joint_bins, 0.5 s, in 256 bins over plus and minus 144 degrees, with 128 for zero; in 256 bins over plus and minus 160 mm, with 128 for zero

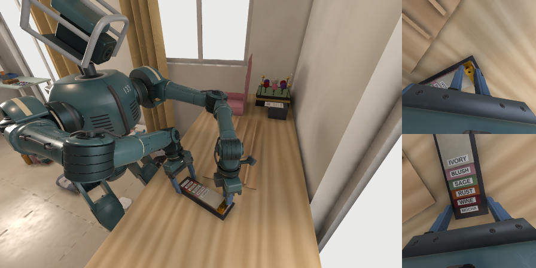R joints 97 -2 -113 107 -107 72 -64, 358 64 17, 29 -1 -96, -5 -100 -1, 79. L joints 82 19 -88 74 -98 87 102, 535 74 43, 2 1 -100, 72 -70 1, 24. Torso joints 336. Base. Camera 699 -300 563, -49 68 -54, 82 57 -3

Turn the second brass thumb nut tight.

128 128 128 128 128 128 128 170 128 128 128 128 128 128 128 28 126 128 128 128
